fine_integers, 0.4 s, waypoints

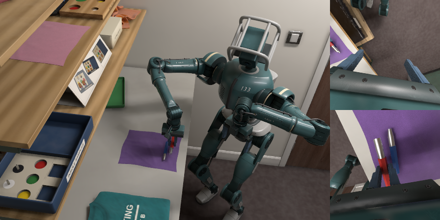R 437 -107 912, 0 0 -100, 63 -78 0, 19. L 363 206 1115, 0 0 -100, 0 100 0, 110. Base. Camera 1305 724 2166, -53 -55 -65, -74 68 3
43684,-10721,91185,-29619,-10418,-64,1878,36279,20556,111509,8,-31415,-3,11000,0,0,0

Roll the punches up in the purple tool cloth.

43974,-9354,87132,-29582,-10413,-138,868,36269,20506,111524,8,-31415,2,11000,-7,16,-2
